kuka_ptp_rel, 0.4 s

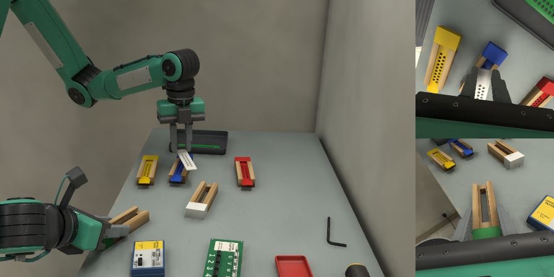R joints -7 46 -29 106 91 -28 114, 452 -186 840, 45 76 -46, 86 -51 0, 39. L joints 24 12 -32 96 23 -110 -36, 544 123 880, 0 0 -100, 94 34 0, 24. Torso joints 770. Camera 667 -887 1304, -5 93 -37, 100 6 2

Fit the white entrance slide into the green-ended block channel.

R: GRIP(29.4)
L: PTP_REL {A1 7.89, A2 -4.13, A3 -12.54, A4 -7.48, A5 4.67, A6 3.86, A7 -21.39}
L: GRIP(0.0)
